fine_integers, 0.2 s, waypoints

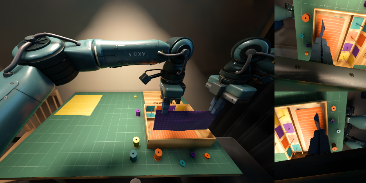R 378 -299 1019, 0 0 -100, -99 -12 0, 2. L 380 -109 1019, -1 1 -100, 99 -12 -1, 2. Base. Head -1 31. Camera 119 -1 1259, 86 -1 -52, -2 -100 0
37847,-29930,101880,23475,-20852,-28,172,38006,-10940,101899,-23420,-20763,52,172,0,0,0,-154,5417

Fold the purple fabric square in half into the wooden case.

37869,-29913,101899,23479,-20841,-29,0,38023,-10911,101891,-23430,-20750,48,0,14,20,1,-154,5417
